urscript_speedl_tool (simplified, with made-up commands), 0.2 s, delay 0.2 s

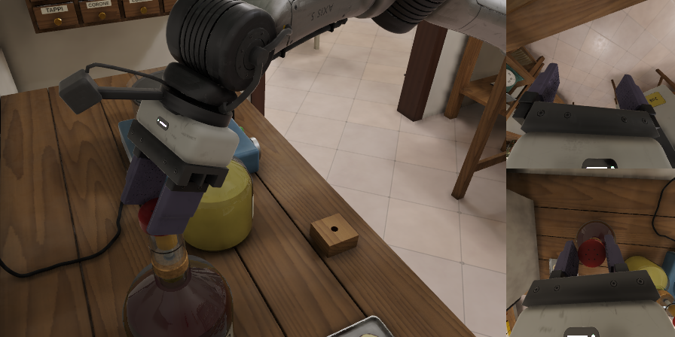R -97 283 303, -40 86 -33, -64 0 77, 44. L 419 208 173, -3 100 3, 3 -3 100, 94. Camera 555, 0 61 79, 100 0 0

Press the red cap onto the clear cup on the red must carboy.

right: speedl(in_tool([-0.006, -0.002, 0.006, 0.00, 0.00, 0.00]), a=5)
right: rq_move(171)
left: speedl(in_tool([0.000, 0.000, 0.000, 0.00, 0.00, 0.00]), a=5)
left: rq_move(0)
